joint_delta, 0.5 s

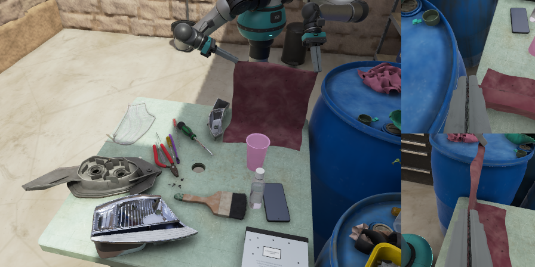R joints -36 30 72 126 -61 98 -55, 200 -312 289, 54 71 -45, 80 -60 1, 2. L joints 80 20 -81 122 -138 88 75, 420 -81 281, 63 -29 -72, -41 -91 1, 2. Torso joints 227. Camera 1132 -1059 886, -65 41 -64, 53 85 0

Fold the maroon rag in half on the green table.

R449419427508423489376498 L403548395578373536612498
